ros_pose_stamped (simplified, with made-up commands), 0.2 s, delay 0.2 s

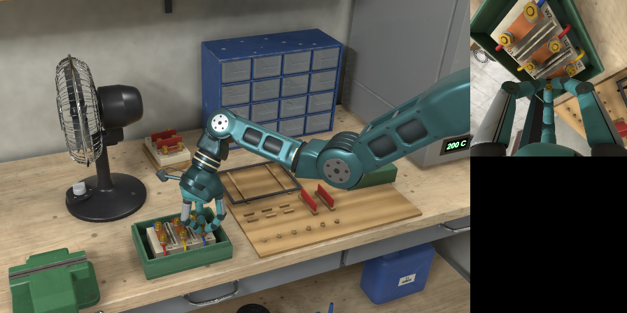R 588 113 74, -1 -1 -100, -20 -98 1, 9, tips 0 -13 150, 11 7 151, -10 6 152. Base. Camera 13 836 833, 48 -70 -53, -82 -57 2
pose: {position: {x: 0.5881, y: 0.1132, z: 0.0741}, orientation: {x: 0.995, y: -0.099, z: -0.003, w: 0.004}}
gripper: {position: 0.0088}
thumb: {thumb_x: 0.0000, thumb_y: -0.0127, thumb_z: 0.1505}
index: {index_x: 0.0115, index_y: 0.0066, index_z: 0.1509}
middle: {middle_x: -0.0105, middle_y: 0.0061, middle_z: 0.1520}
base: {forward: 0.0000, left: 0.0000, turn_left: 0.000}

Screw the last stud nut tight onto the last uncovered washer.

pose: {position: {x: 0.5881, y: 0.1138, z: 0.0746}, orientation: {x: 0.922, y: -0.386, z: -0.002, w: 0.000}}
gripper: {position: 0.0112}
thumb: {thumb_x: 0.0000, thumb_y: -0.0145, thumb_z: 0.1505}
index: {index_x: 0.0128, index_y: 0.0073, index_z: 0.1511}
middle: {middle_x: -0.0119, middle_y: 0.0073, middle_z: 0.1523}
base: {forward: 0.0001, left: 0.0000, turn_left: 0.000}
